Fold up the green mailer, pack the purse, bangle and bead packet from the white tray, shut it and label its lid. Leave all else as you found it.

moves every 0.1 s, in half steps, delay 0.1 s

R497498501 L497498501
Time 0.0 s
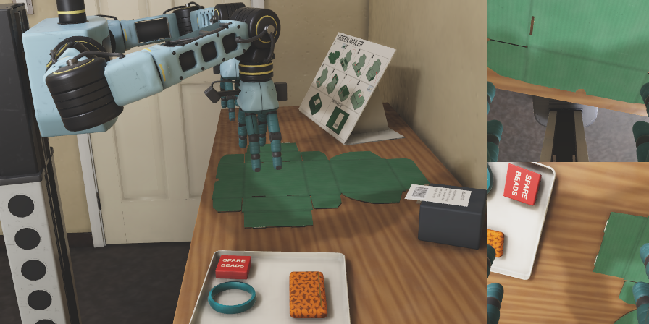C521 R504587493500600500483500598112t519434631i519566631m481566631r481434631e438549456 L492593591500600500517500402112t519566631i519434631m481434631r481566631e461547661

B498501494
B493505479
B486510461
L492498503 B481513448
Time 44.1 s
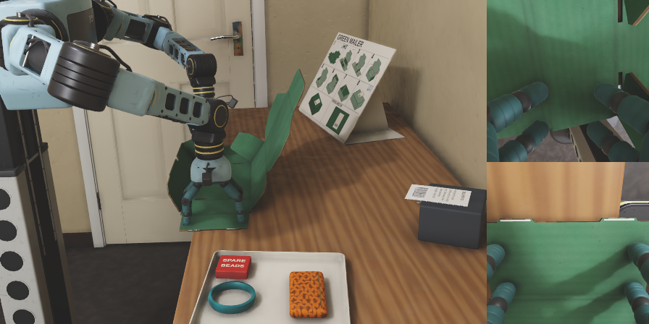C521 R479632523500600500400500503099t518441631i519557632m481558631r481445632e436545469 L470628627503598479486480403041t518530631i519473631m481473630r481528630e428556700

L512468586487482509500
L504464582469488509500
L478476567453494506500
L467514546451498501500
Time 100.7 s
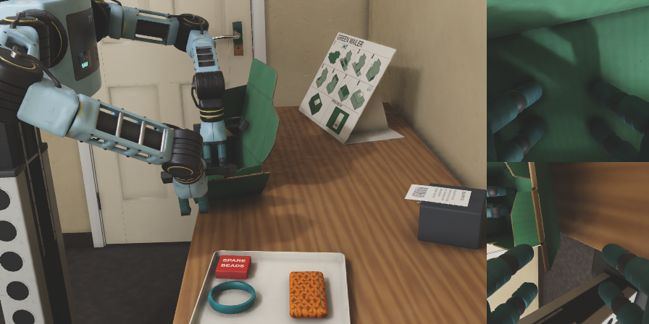C521 R470618524500565576507576435054t519465631i519535631m481535631r481465632e410544456 L477632591501600500505500400039t519527631i519471631m481471630r481527630e461555663

R523466562508500488500 Li500501501m500501502r500502502
R519474562505500489500 Lr500503502
R516480563503500488500
R509486564501500489500 Lt500502501
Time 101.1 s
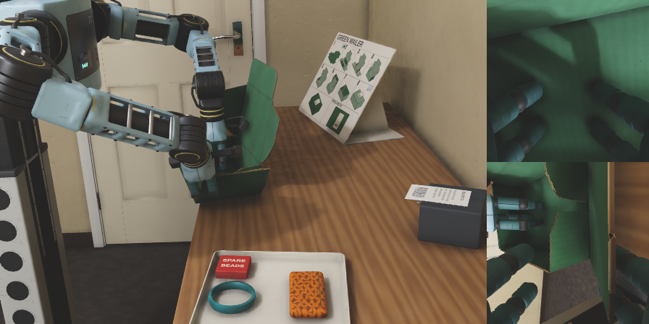C521 R474612534504561579512578439054t519465631i519535631m481535631r481465632e413544457 L477632591501600500505500400040t518528631i519472631m481472631r481527631e461555663

R502492563498500490500
R500496560496502494500
R498502559490502497500 Lm500501501r500503501
R497510556479504498500 Lr500504501
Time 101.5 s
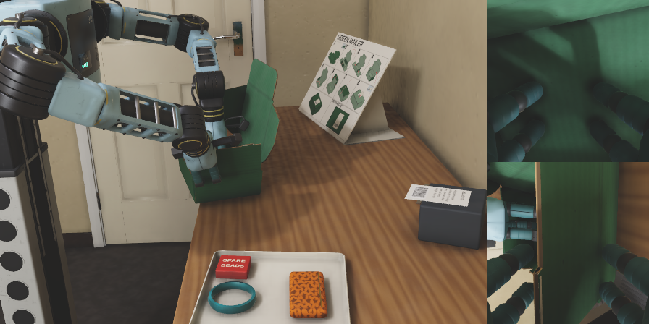C521 R475611545507562578516577438054t519465631i519535631m481535631r481465632e418544458 L477632591501600500505500400040t518528631i519472631m481472631r481527631e461555663

R497518552468506498500
R497522543457508497500m500499500e566462534
R498528532453508497500m500498500e568468540
R500540522453508497500e566484543 Lt500503500
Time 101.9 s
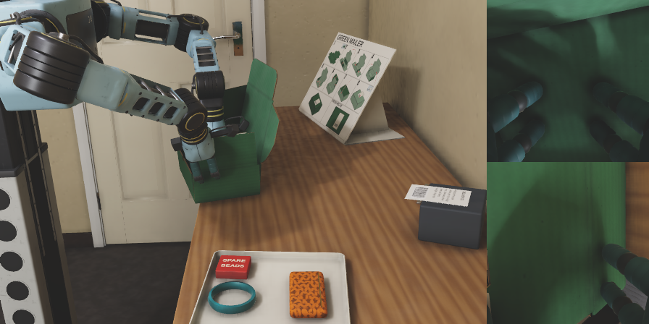C521 R474614553510577563515562423055t519464631i519535631m481537631r481464631e427540462 L477632591501600500505500400040t518528631i519472631m481472631r481527631e461555663

R506548516461508499500t500503500i500496500m500495500r500504499
R509546509475508501500t500508500i500491499m500487499r500511499 Lr500504501
Ri500489499
Lm500500501
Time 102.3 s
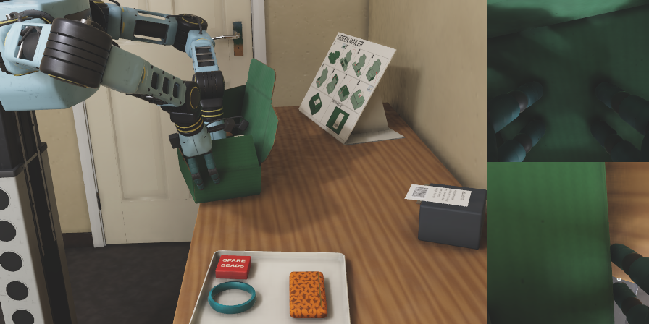C521 R474618554516589544514542410060t519464631i519540631m481545630r481468631e436536468 L477632591501600500504500400041t518530631i519472631m481472631r481528631e462555662

Ri500485499 Lt500500501
Rt500505500i500483499m500480500r500505500 Lr500503502
Rt500506499i500482498m500479499r500505499
Rt500507499i500480498m500477499r500506499
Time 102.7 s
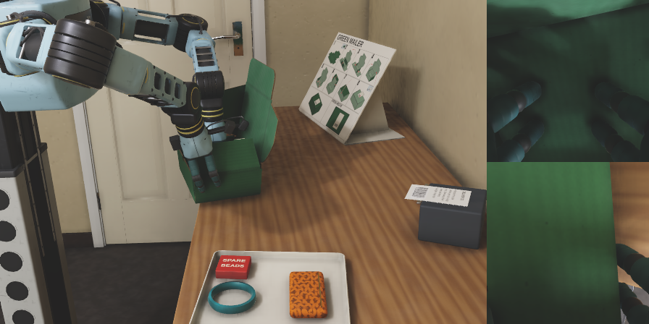C521 R474619553516589542513540409057t519467630i519541631m481546630r481473630e437536469 L477632591501600500504500400042t518529631i519471631m481471631r481529631e461555663

R510518512505494509500i500479497m500475498r500506498
R530522512497474510500t500506500i500477498m500474498r500507499 Lt501500500
R545526513492460512500t500506499i500476497m500473497r500507498 Li500502500
R540528515491466509500t500506499i500474497m500473497r500507499 Lr500503501
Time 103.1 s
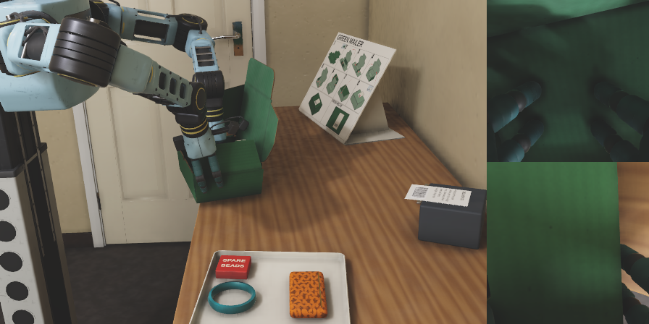C521 R477620553511591540519537409052t519472630i519540631m481543631r481478629e439536470 L477632591501600500504500400041t519528632i519471632m481470631r481528631e461555663

R523526513491482505500t500505499i500474496m500474496r500507498 Li500503500m500503501r500503501
R509524509488496501500t500505499i500473495m500474496r500506498 Lt499501500i500503499m500504500
R501520507485500499500t500505500i500473495m500475496r500506499 Lr500505501
R499516506483502498500t500505500m500476496r500506499 Lm500504500r500506501
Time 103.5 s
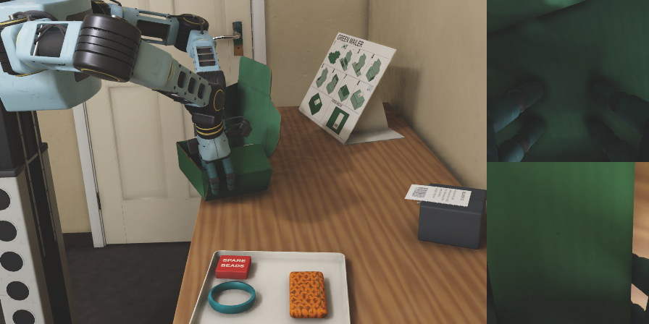C521 R481624553507595532528529408042t519476628i519534631m481535630r481483627e445536477 L477632592500600500505500400038t519527631i519473631m481471631r481526631e461555663

R499514506483502498500t500505499i500475494m500477495r500506499e522488528 Lm500504500
R500514504485504499500t500506499i500475494m500477495r500506499 Lt500503500r500508501
R501512503485504499500 Li500499501m500503501
R500510500485504499500t500506499i500475493m500477494r500506498 Lt500504501
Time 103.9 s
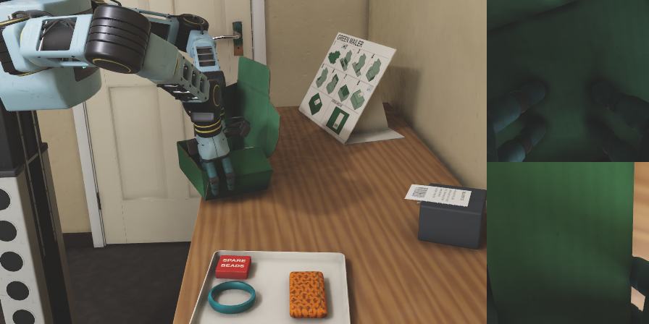C521 R481625553510597522528519406036t519478628i519531630m481531630r481486627e448533481 L477632592500600500504500400037t518527631i519474630m481473631r481526631e461555663

R500508500487504500500t500507498i500474492r500507497 Li500498501r500508502
R501506498490504502500t500508498i500474492m500477493r500508497 Li500497501m500501501
R502504496492504503500i500473492m500476493r500509497 Li500496501
R502502496i500472491m500475493r500510497 Lr500508502
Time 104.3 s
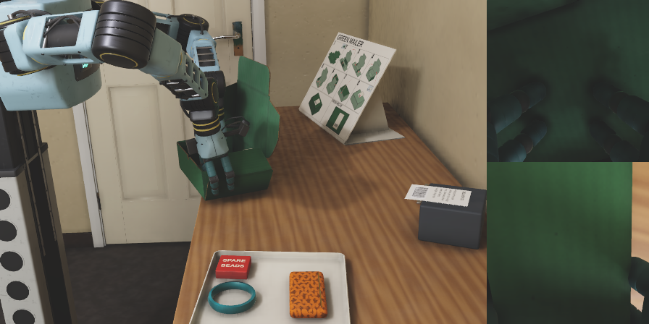C521 R481626552513598514527510404032t519480627i519529630m481528629r481487626e450532484 L477632592500600500504500400037t518528631i519475631m481474631r481527631e461555663

R502500496t500507499i500471490m500475492r500511496 Li500495501m500500502
R501496498t500508498i500471489m500474491r500512495 Lm500499502
R501494498t500509498i500470489m500473491r500513494 Lt500503501i500494501r500508502
R502492496t500509498i500468488m500472490r500514494 L498522499t500503501i500494501
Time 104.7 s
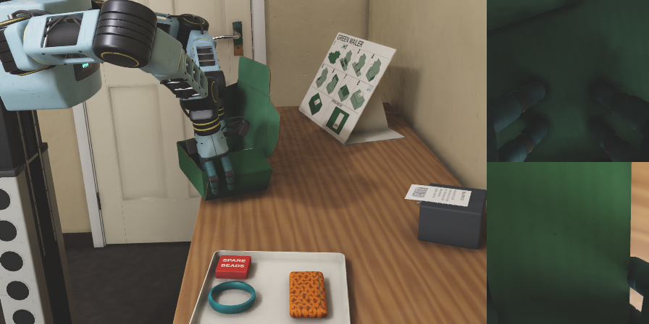C521 R481626552513598513527509404031t519481626i519528630m481527629r481487626e451532485 L477632592500600500504500400038t518528631i519474631m481474631r481528631e461555663

R502488496 Lm500498502
R502486496i500468487m500471489r500514494 Lm500497502r500508502
R502486496 Li500495501m500497501
Lm500496501
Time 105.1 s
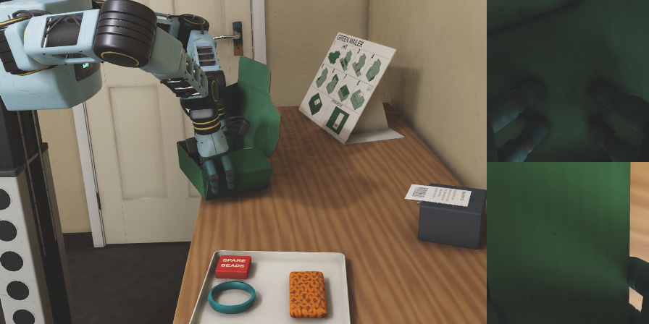C521 R481625552513598513528509404030t519481626i519528630m481527630r481488626e451531485 L477632592500600500505500400040t518528631i519472631m481474631r481528631e461555663

R502488496 Lr500509502
Lm500496501
Lt500504501m500495501
hold
Li500497501
Lm500494501r500510501
Rt500512497i500462482m500464484r500519490
R500488496t500514496i500459480m500462482r500522489
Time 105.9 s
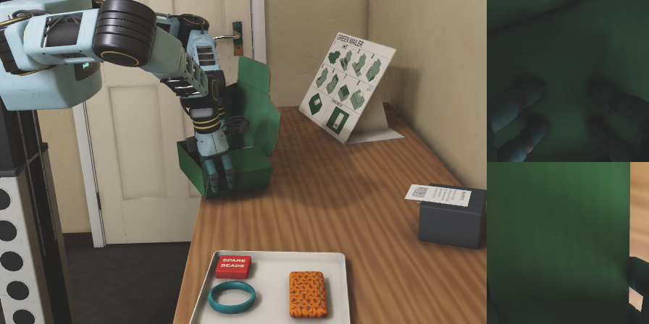C521 R481625552513598513528509404030t519481626i519528630m481527630r481488626e450531484 L478632592500600499505499400040t518527631i519471631m481474631r481527631e461555663

R500486496i500459479m500461481r500522488 Lm500493501
Lt501505501
R502484496t500511498r500521489 Li500498501r500510502
Ri500458478 Lm500493501
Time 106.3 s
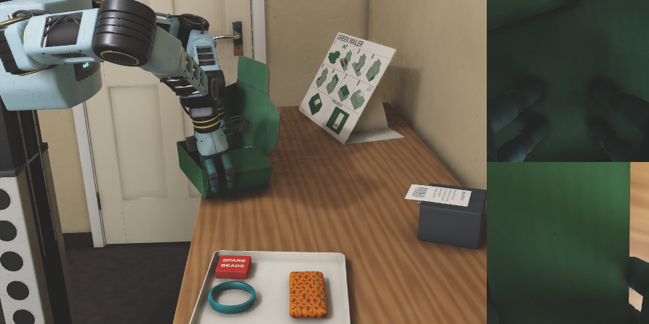C521 R481624552513598513528509404028t519484625i519528630m481527630r481489626e450531484 L478632591501600499505499400040t518528631i519471631m481474631r481528631e461555663

Rt500512497i500458479m500460480r500523487 Lm500493501r500510502
Lm500493501
Lr500511502
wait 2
R500498496 Li500498501
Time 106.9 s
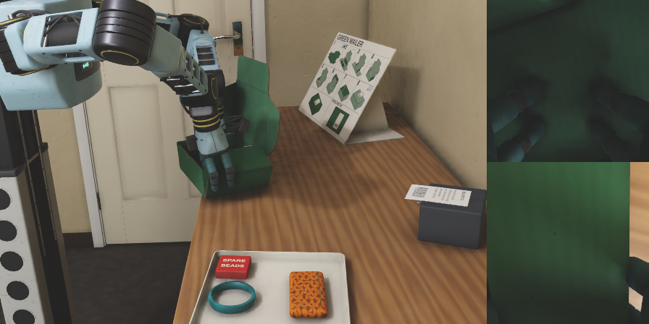C521 R481624552513598512528508404027t519484624i519528630m481527630r481489626e450531484 L478632592501600498505498400040t519528631i519471631m481471631r481528631e461554664

R500508496
R500514496 Lm500495501
R501514498 Lt500504501m500495502
R501516498
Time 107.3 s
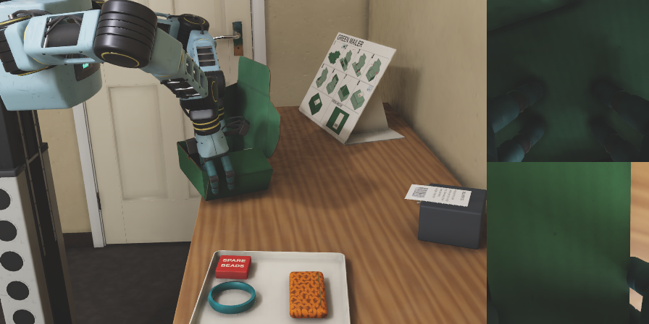C521 R481626552513598512527508404027t519484624i519527630m481527629r481489625e451532485 L478632592501600500504499400041t519529631i519472631m481471631r481529631e461555663

R502520496 Lt500503501
R500524496 Lr500509502
R500526496 Lt500502501
R501528498e500528496
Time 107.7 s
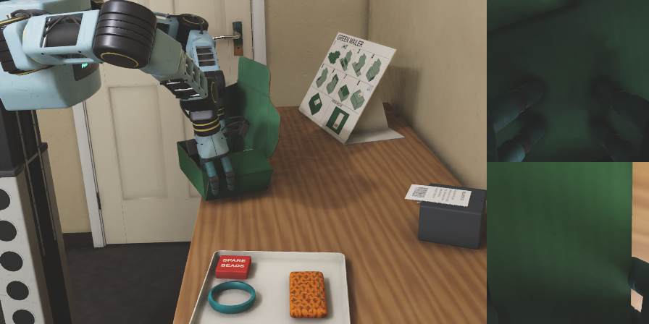C521 R481626552514598512528507404026t519484624i519527629m481526629r481488625e451532485 L478632592501600500504500400041t519530632i519472631m481472631r481529631e461555663

R501530498e500532496 Lt499502500
Ri500460480m500463482r500523488e501528498
Lt499501500r500508501
hold
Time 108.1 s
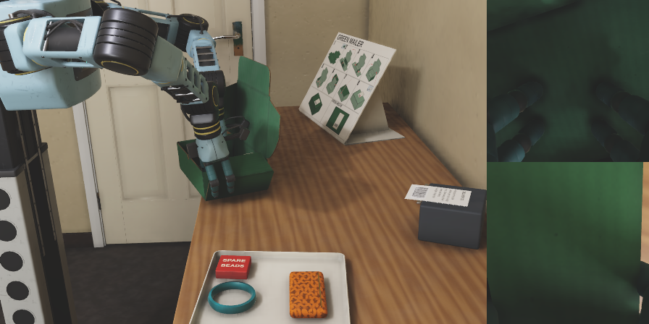C521 R481628552513599511527507404024t519484624i519524628m481523627r481488625e451535485 L478632592500600500504500400042t518530632i519472631m481471631r481529632e461555663

hold
R500502500 Lt500499500
R500490500 Lm500496501
R500482500 Lt500498500r500508501
R500476500
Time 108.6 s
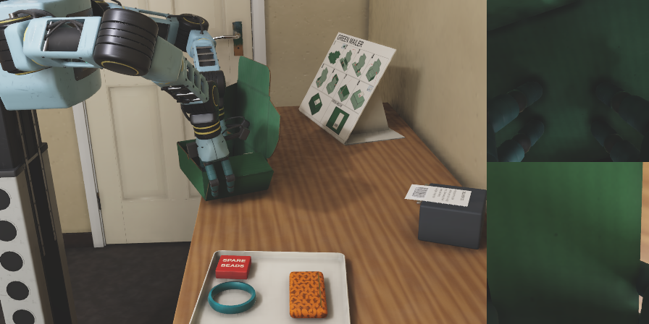C521 R481628552513599511527508404024t519484624i519524628m481523627r481488625e451535484 L478632591500600500504500400042t518530631i519472631m481471631r481528631e461555663

R500474500
R500474500 Lt500498500m500497501
R501476498
R503478499 Lm500498501
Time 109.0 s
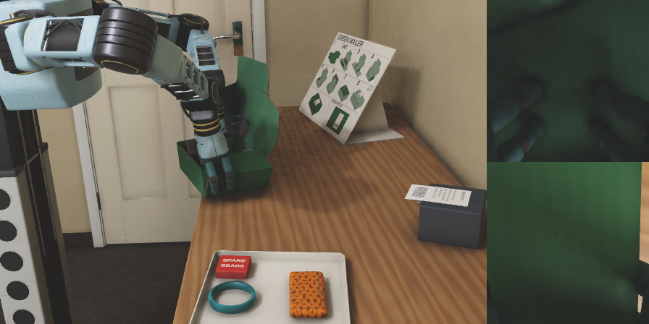C521 R481626552513599512527508404024t519484624i519525628m481524628r481488626e450534484 L478632591501600498504498400042t518529631i519471631m481470631r481527631e461554663

Li500501500m500501500r500504501
Lt500495499i500508498m500508498r500495499
R501484498 Lt500492499i500514497m500515497r500488498
R501486498 Lt500488498i500520495m500520495r500482496
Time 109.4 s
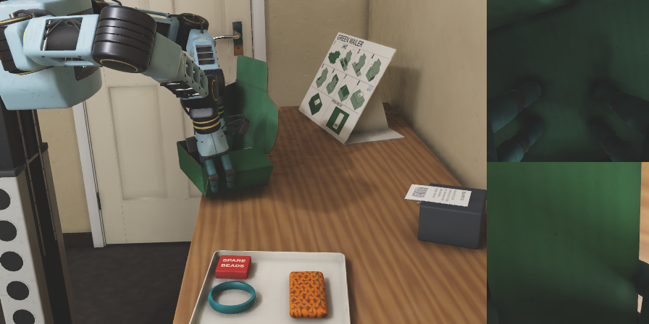C521 R481625552513599512527508404025t519484624i519525629m481524628r481488626e450534484 L478631591501600498504497400042t518529630i519471631m481470631r481527630e461554664

R501492498 Lm500517495r500483496
R501500498 Lt500493499i500506498m500506498r500490498
R501504498 Lt500496501i500496501m500496501r500501501
R501506498 Lt501504503i500484504m500484504r500516504
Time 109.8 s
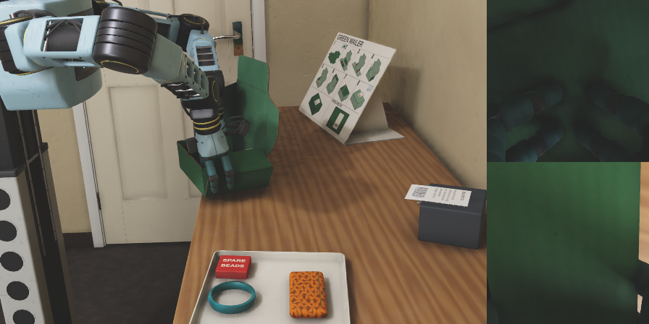C521 R481626552512599512527508404024t519484624i519525629m481524628r481488626e450534484 L478632590502600496504496400020t518524628i519488627m481488627r481513627e461555664

R501508498 Lt501504503m500481505r500517504
R501510498 Lt501504503i500485504m500480505r500517504
R501508498 Li500486503m500481503r500514502
R500512500 Li500487503m500482503r500512502
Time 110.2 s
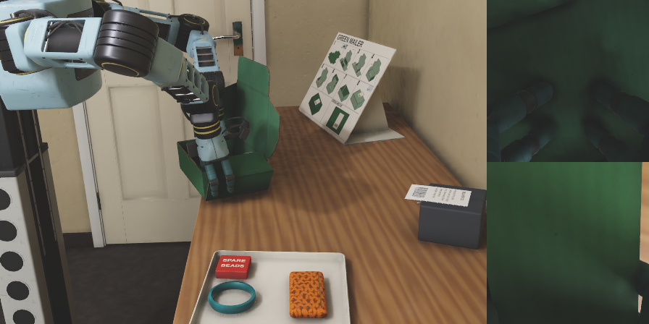C521 R481628552512598512527508404024t519484624i519525628m481524628r481488626e451535484 L478632591501600498504498400031t519528630i519480629m481481629r481523630e461555663

R500514500 Li500487502m500483502r500510501
R500516500 Li500487502m500485502
Ri500463482m500466484 Lm500486502r500505501
Li500488502r500503501
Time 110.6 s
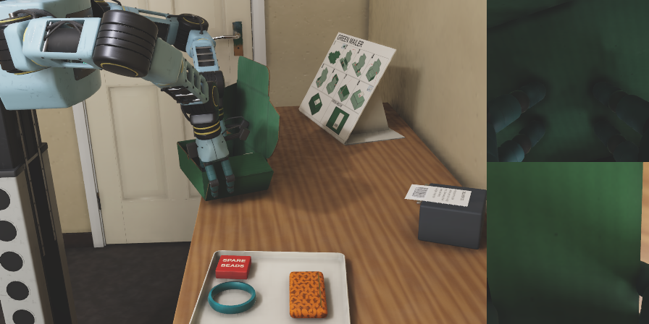C521 R481628552513599512527508404023t519484624i519524628m481523627r481488625e451536484 L477632591501600499504499400038t519528631i519474630m481472630r481532631e461555663

Lt500503501m500488502r500502501
Lr500501501
Lr500500501
Lm500490502r500499500
R500516500 Lr500498500
R500518500 Lt499504500m500491502r500497500
R500520500 Lm500492502
R500522500 Lr500496500
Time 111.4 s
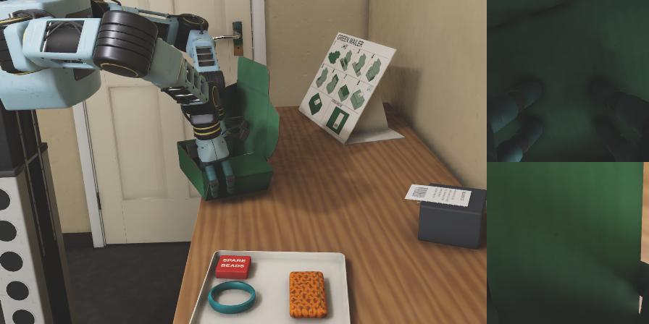C521 R481628552513599511527508404023t519484624i519524628m481522627r481487626e451536484 L477632591501600500505500400040t519527631i519471631m481470631r481532632e461555662

Li500492501m500493502r500495500
Lr500494500
Lm500494502r500493500
Li500494501
Lt501501500m500495502r500492499
R501518503 Lr500491499
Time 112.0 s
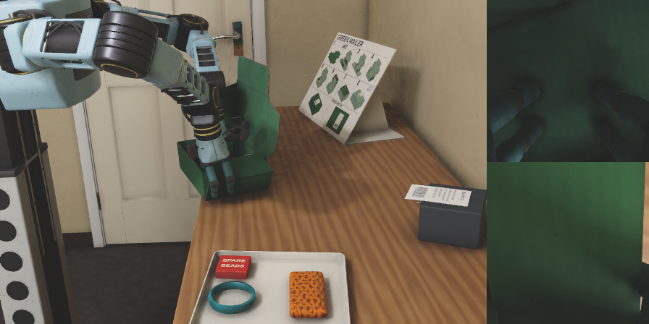C521 R481629551512599511527508404023t519484624i519523627m481522627r481487626e451536484 L477632591500600500505500400044t518530631i519469631m481470631r481532632e462555662

R501504503t500511498i500466484m500469486r500523488 Lt501500500i500495501r500490499
R501492503 Li500496501m500496502
R501488503t500510498i500467485m500470487r500522489 Lt500499501
R501486503 Lt500498501i500497501
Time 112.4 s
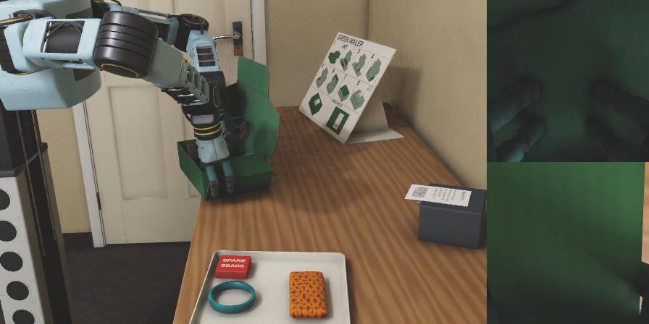C521 R481628552512599511527508404023t519484625i519523628m481522627r481487626e451536484 L477632591500600501504501400045t519530631i519469631m481470631r481524631e462555662

R501482503t500510498i500467485m500470487r500520490 Lm500496502r500502500
R501472503503504504500 Lt500497500i500498501r500505500
R504452502506502510500t500509499i500467486m500470488r500519491 Lm500497502
R507430499512502517500i500468486r500518491 Lt500497500i500499500m500498501
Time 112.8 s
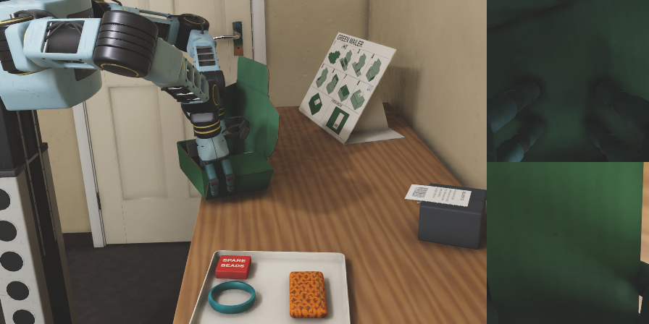C521 R481627552512599512527508404024t519484625i519524628m481523628r481487626e450535484 L477632591500600500504500400045t519530631i519469632m481470632r481525631e461554663

R512420488516502526500 Li500501500r500503501
R518422477518502531500t500509498 Li500503499r500504501
R499520502495502493500 L500506500502500501500m500502499r500506502
Rt500510498r500522489 Lt500498503i500503499m500503498r500506503
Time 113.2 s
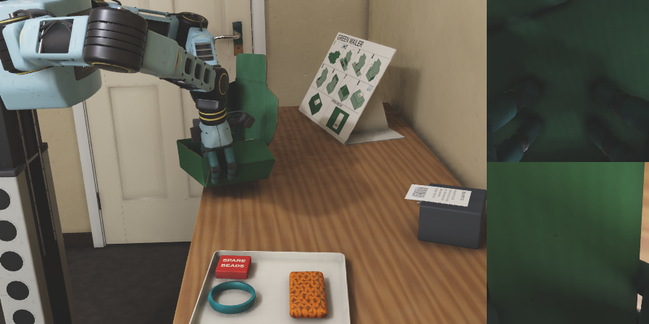C521 R482618552502598521528519406028t519482626i519526629m481526630r481485628e447534479 L478628590503600494504494400043t518528629i519469632m481468633r481525629e461553665

hold
R493502505498502499500r500517492 Lt500500501m500504499r500500501
L495498502m500502500r500498500
Lt500502500m500501500
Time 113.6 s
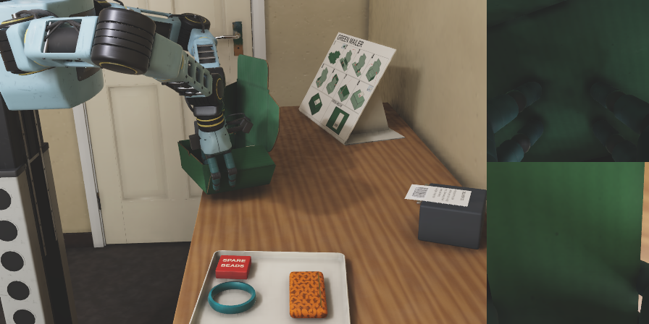C521 R482623552509598515528512405027t519483625i519526629m481525629r481488626e449534482 L478630590502600496504496400038t518526632i519472631m481471631r481530631e461554664

R494500499502504501500 Lt500503500r500498500
R488502497504508502500 L500500504502500501500
R480504495504514500500 L499502506504502502500t500502499r500498499
R474506494504518500500 L498500508
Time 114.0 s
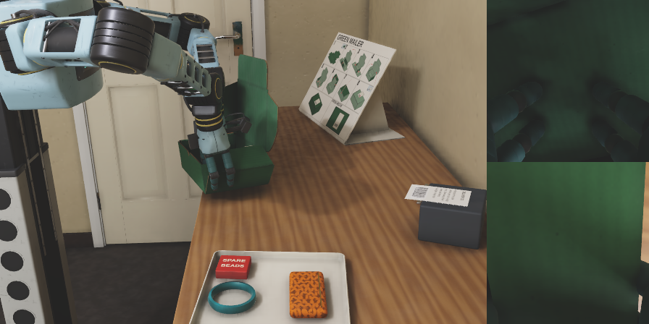C521 R481623552509599515526512404027t519483625i519526629m481525629r481488626e449534482 L478630590502600496504496400040t518528632i519472631m481472631r481529631e461554664

R470508492506522501500 L497500505504502500500r500498499
R469508491506522501500 L499500506504502500500
R468508493507522499500t500510498i500466485r500516494 L499502506t500499500r500499500
R470508494507524499500 L499502506504502502500r500500501
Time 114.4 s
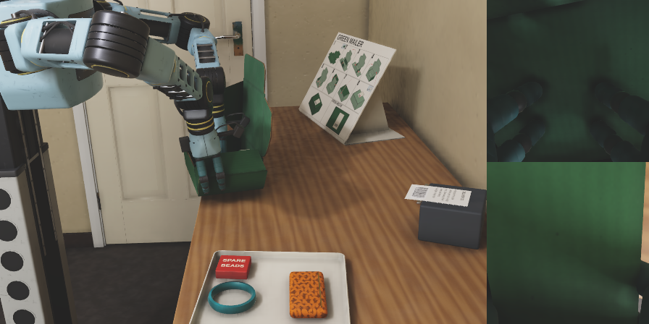C521 R477625551511598516514514402026t519483625i519526629m481524629r481488625e447535479 L478630592501600499503499400041t518529631i519472631m481472631r481527630e461553664

R470508497507522499500 L499500506
R474508498506520501500 L499500506504502502500r500501500
R479506498504514500500 L497506505
R483504498503512499500 L498514504
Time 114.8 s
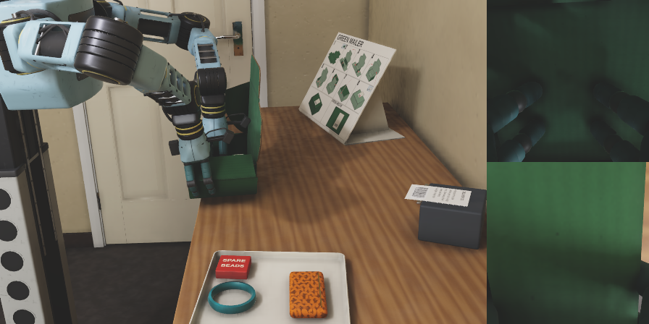C521 R472626550513598517500518402026t519483625i519525629m481524629r481487626e444537476 L478630593500600501502501400040t518528631i519472631m481472631r481528631e461553664

L496520503
R493500501 L497524501
L496522503
Rm500470487 L498520504t500501501r500501501
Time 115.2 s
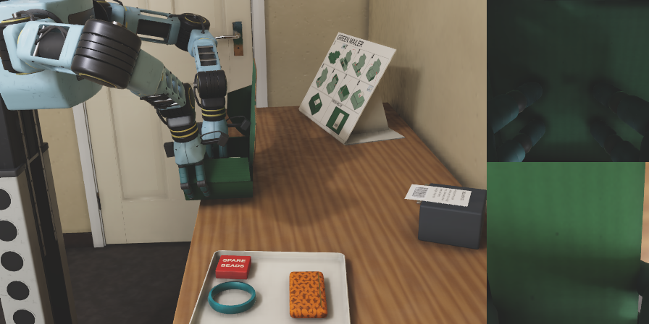C521 R470627550514597517495518402026t519483625i519526629m481524629r481487626e444538475 L478632593500600501501501400039t518527630i519472631m481472631r481527630e461554663

hold
hold
Rt500507499i500475492m500478493r500512496
Rt500502500i500493499m500493499r500503499 Lt500502502r500502502
Rt500499500i500501500m500501500r500499500
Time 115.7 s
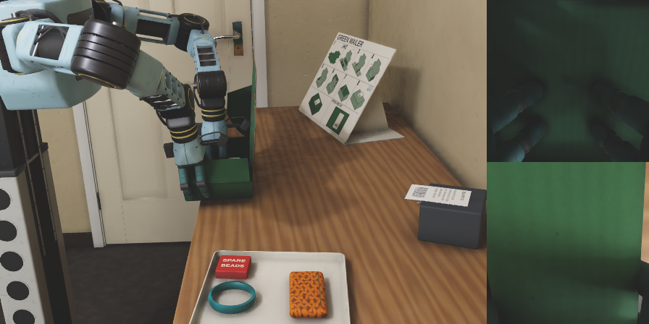C521 R470628550514597517495518402027t519483625i519526629m481525629r481487626e444538475 L478632593500600501501501400039t518527630i519472631m481472631r481527630e461554663

Rt500497500i500502499m500502499r500497500 Li500501501m500500501
Rt500495501i500503500m500503500r500493501 Lt500503501
Rt500478504i500516500m500517500r500472503
Rt500469504i500525500m500525500r500461503 Lm500499501
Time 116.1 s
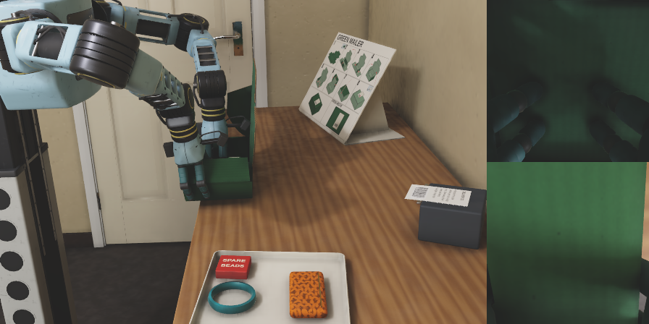C521 R470627550515597518495519402037t519479626i519532630m481530630r481483627e443538475 L478632593501600500501500400039t518527631i519472631m481472631r481527631e461554664

Rt500467502i500526499m500526499r500460500 Lt500503501r500503501
Rt500480500i500508500m500512500r500484500 Li500499500
Rt500498501i500498501m500500501r500499501
Rt500507501i500494501m500494501r500506501 Lt501504500
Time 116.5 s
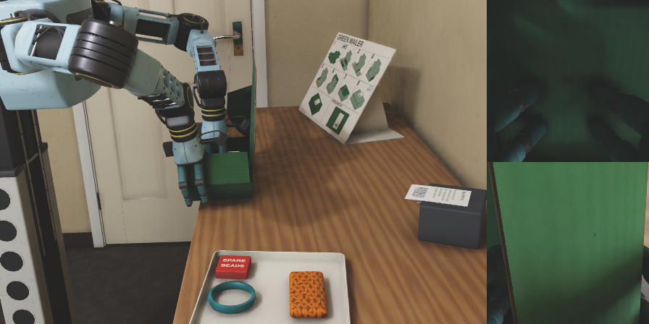C521 R469627550515597518495519402096t519444630i519555630m481555630r481445630e443538475 L478632593500600500501500400039t518527631i519472631m481472631r481527631e461554663

R500500500r500505501
hold
R501500498
R501500498i500499500 Li500499500m500498500r500503501
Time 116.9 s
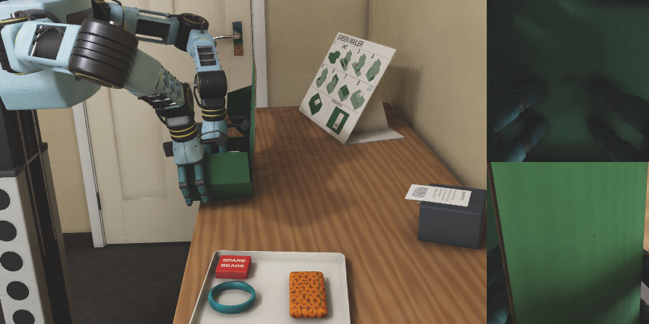C521 R470627550515597518495519402084t519450631i519550631m481550631r481450631e443538475 L478632593500600501501501400040t519528631i519472631m481473631r481528631e461554663

R500498496 Lt500503501
R500498496
R501494494 Lm500498501r500504502
R501488494
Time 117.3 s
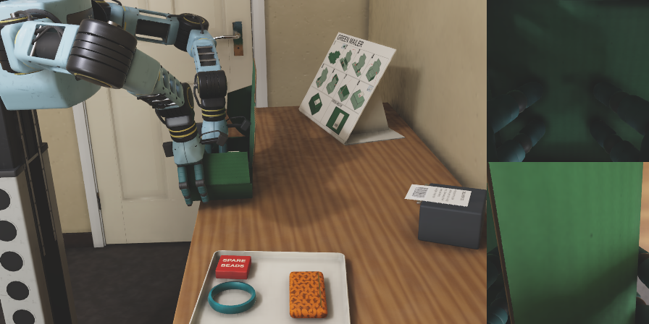C521 R470627549515597518495519402083t519450631i519549631m481549631r481451631e443538474 L478632593500600500501500400040t519528631i519472631m481472631r481527631e461554663

R501472494
R501458494
R501442494502500501500 Lm500497501
R502430492503498504500e473466478
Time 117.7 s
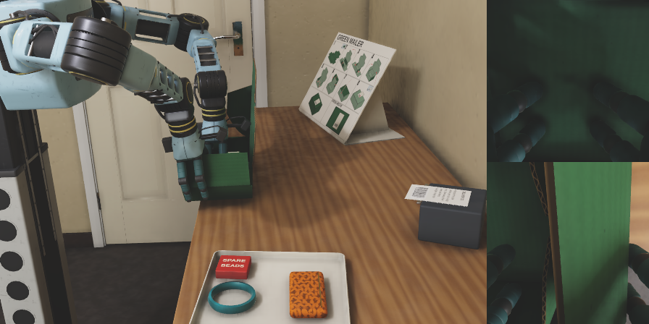C521 R470623548515597518495519402083t519450631i519549631m481549631r481451631e441536472 L478632593500600500501500400040t519528631i519472631m481472631r481527631e461554663

R504412491506494505500e464462474
R506398487509490509500e458464473 Lt499504502r500505502
R508388488513488511500e454470471 Li500499501
R505392489513486511500
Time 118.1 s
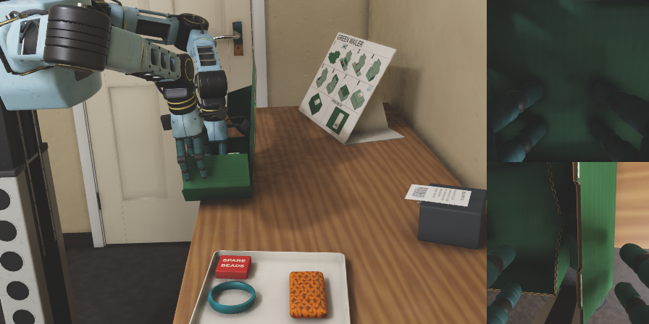C521 R470608546512597522497522403083t519450631i519549631m481549631r481451631e434530468 L478632593500600500501500400040t519528631i519472631m481472631r481527631e461554664

R504426493
Lt500504501r500504501
R502492501501498503500
hold
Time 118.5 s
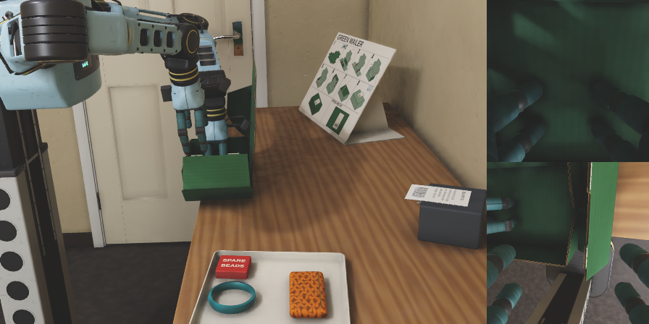C521 R470593544507596528502528404083t519450631i519549631m481549631r481451631e429527465 L478632593500600500501500400040t518528632i519472631m481472631r481529632e461554664

Li500500499
R501502494504500500500t500508500i500492500m500492500r500507500 Lt500505500r500502500
R501510470518500500500t500513500i500487500m500488500r500512500
R500520445535498501500t500512500i500488500m500488500r500512500 Lr500501500
